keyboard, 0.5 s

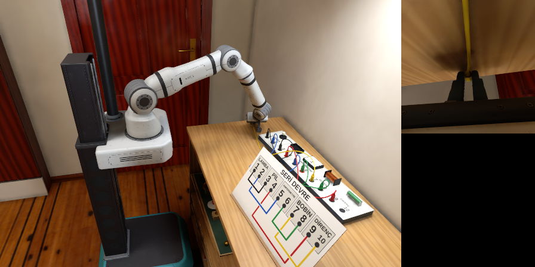R 325 793 1421, -3 72 69, -100 1 -4, 12. Base. Camera 817, 1 53 85, 100 -2 0

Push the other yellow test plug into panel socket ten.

> d10 r105 s26 k7 q8 l9 x12
